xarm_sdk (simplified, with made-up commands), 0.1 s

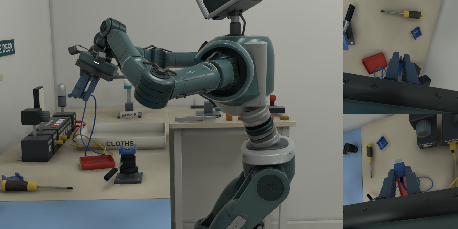R 559 118 236, 39 44 -81, 37 -88 -30, 20. L 448 320 261, 44 11 -89, 90 4 44, 10. Base. Camera -89 1674 466, 19 -96 -18, -98 -19 -2
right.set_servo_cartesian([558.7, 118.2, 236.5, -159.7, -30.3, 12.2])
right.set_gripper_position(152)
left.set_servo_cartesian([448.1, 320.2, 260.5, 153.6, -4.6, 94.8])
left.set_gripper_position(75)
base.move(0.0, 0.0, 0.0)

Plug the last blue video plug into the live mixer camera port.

right.set_servo_cartesian([578.0, 105.7, 174.2, -169.4, -36.7, 11.5])
right.set_gripper_position(0)
left.set_servo_cartesian([471.3, 302.2, 260.1, 150.1, -7.4, 83.7])
left.set_gripper_position(0)
base.move(-0.1, 0.0, 0.0)
